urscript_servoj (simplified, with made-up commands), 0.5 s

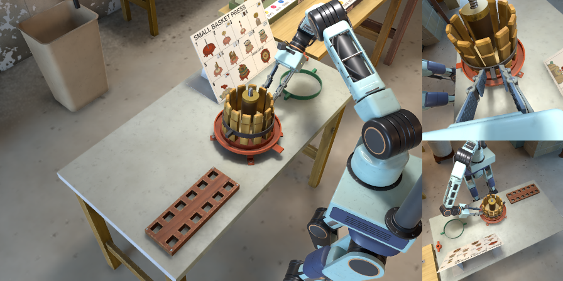R joints 35 65 -26 74 56 92 -157, 458 -260 135, 15 73 -66, 98 -20 1, 36. Torso joints 408. Base. Camera 77 817 1176, 33 -56 -76, -87 -50 -1
servoj([0.6149, 1.1289, -0.4530, 1.2848, 0.9701, 1.6073, -2.7327])
rq_move(189)
set_torso([0.408])
set_base([0.000, 0.000, 0.0000])

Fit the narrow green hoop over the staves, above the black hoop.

servoj([0.5969, 0.9948, -0.4840, 1.3092, 0.9366, 1.7017, -2.6641])
